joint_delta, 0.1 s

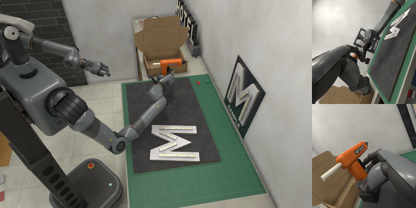R joints 14 18 0 83 -123 19 -145, 710 -172 187, 61 75 -27, 79 -60 12, 39, tips 17 18 124, 27 84 125, 6 63 125, -14 66 121. L joints 33 88 -54 129 -112 1 160, 454 80 195, 59 -28 -76, -20 86 -47, 29, tips 17 -15 108, 27 -77 109, 6 -43 75, -13 -41 66. Torso joints 700. Base. Camera -130 -847 1057, 51 46 -73, 66 -75 -1

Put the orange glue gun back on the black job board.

R551562333389619291471485t501511498i501495500m500494498r500500500 L490497510501499504498500t500500500i500500500m500500500r500500500 B500500500
